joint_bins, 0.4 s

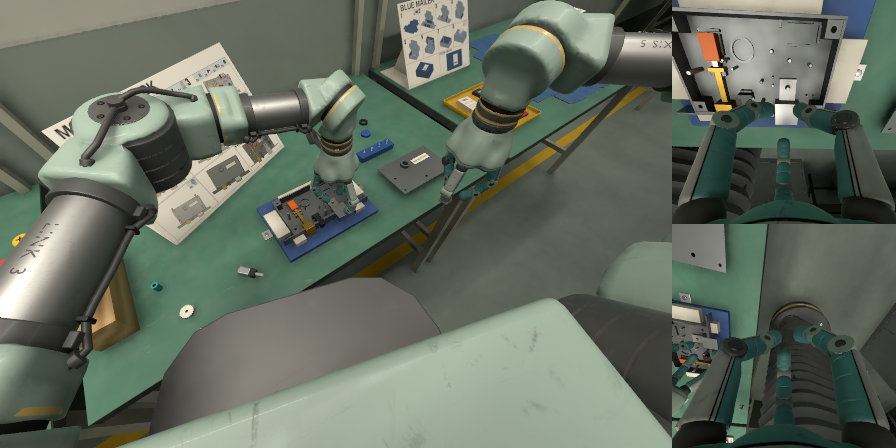R joints 126 70 -118 131 -111 105 25, 347 -336 169, 0 0 -100, -100 0 0, 20, tips 0 -12 147, 18 11 147, -18 10 146. L joints 91 -10 -99 71 -116 98 10, 481 -142 69, 2 0 -100, 76 -65 1, 41, tips 0 21 147, 19 -11 147, -37 -22 146. Torso joints 317. Base. Camera 94 -25 541, 54 -16 -82, -29 -96 0

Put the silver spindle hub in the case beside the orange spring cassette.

128 128 128 128 128 128 128 35 128 128 128 128 128 128 128 128 128 139 182 142 208 121 146 172 73 128 128 128 128 128 128 128 128 128 128 128 128 128
